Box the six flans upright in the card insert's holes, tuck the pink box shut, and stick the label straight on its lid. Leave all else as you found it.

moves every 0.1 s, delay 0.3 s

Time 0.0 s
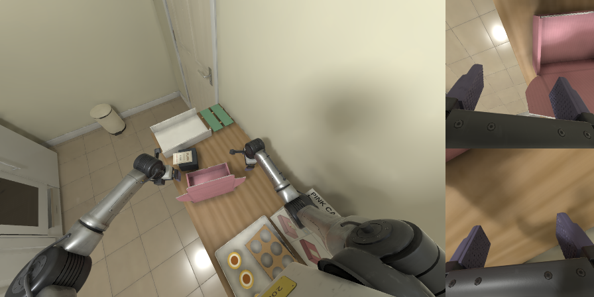C559 R539700344493600506492493599094e580656269 L440669308508599508600492503094e406610229 E466559

hold
R500497500 L500497500
R500490500e500491500 L500490500e500491500
R500482500e500482500 L500482500e500482500
R500476501e500476500 L500476501e500476500
R500476500e500477500 L500476500e500477500
R500479500e500478500 L500479500e500478500
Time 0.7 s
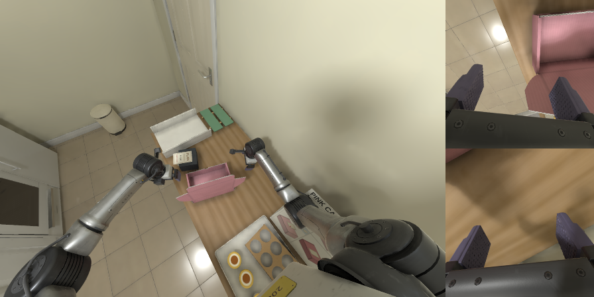C559 R536699348493600506491493599094e578657273 L437668311508599508600492504094e404610232 E466559

R500487500e500483500 L499487500e501484500
hold
hold
hold
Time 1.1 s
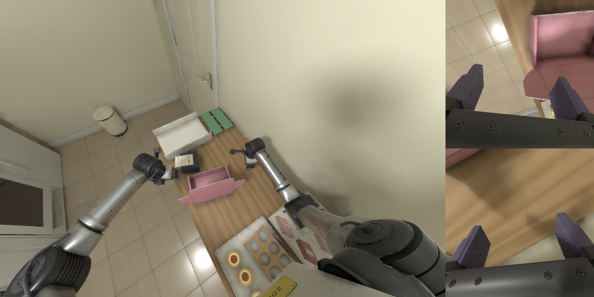C559 R535699347493600506491493599094e577656272 L436668310508599509600492504094e403610231 E466559

L500499500
hold
R495497498500498501460 L499501494499503499466
R484490496501493503460 L496505482498511498500
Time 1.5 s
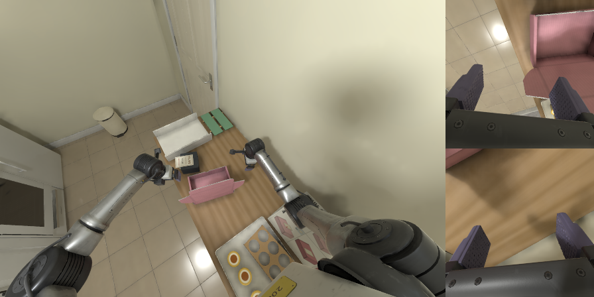C560 R535702346493600506492493599094e576658271 L435671310508599508600492503094e402611231 E466559

R471482492502487505460 L492509467496519496500
R460476490503483507500 L489512455495526493500
R455472488504480508460 L489513448494530491500
R453470486504479508464 L489512445495532490500
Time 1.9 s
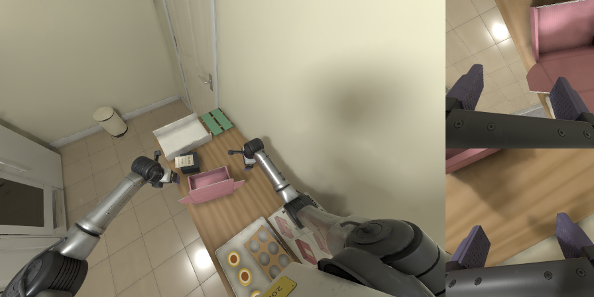C560 R531699345489599506485492599094e575658270 L434672305510599506599490494090e400612229 E466559

R454469485504478508500 L491509444496532489500
R454469483505478509500 L493507442497532487500
R455469481505478510500e489498506 L494505442498531485500
R456469478505478509500e489498506 L496503442499530484500
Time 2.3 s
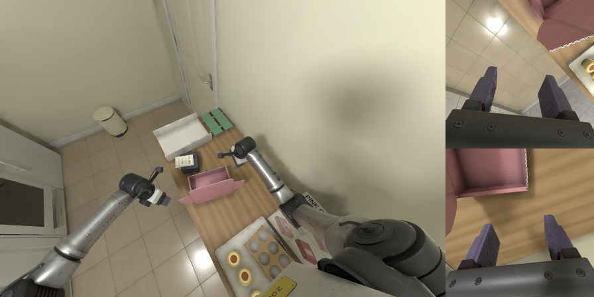C560 R513687340477597507460484590060e571658271 L430677284522597492586477455060e392612216 E466559

R458468477506478509500e488498506 L498499442500530483500
R458468475506478510500 L499496442502529482500
R460469472506478511500 L500494442503528481500
R462468470507477511500 L502492442504527479500
